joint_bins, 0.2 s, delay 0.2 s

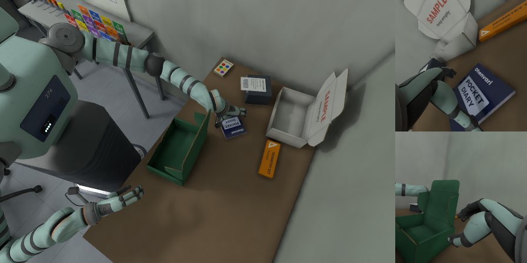R joints 1 41 -1 140 59 -41 47, 430 -164 922, 35 73 -58, 85 1 52, 41, tips 13 13 104, 18 66 105, 4 66 106. L joints 71 31 -41 59 51 -92 92, 713 220 807, 1 0 -100, -86 -50 -1, 81, tips 13 28 93, 18 -106 93, 4 -107 94. Torso joints 178. Base. Camera 648 -224 1574, -8 42 -90, 98 21 1

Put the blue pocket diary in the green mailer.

128 128 128 128 128 128 128 131 128 128 128 128 128 128 128 128 128 127 127 127 127 126 131 128 255 128 126 129 128 128 128 128 128 129 128 128 128 128
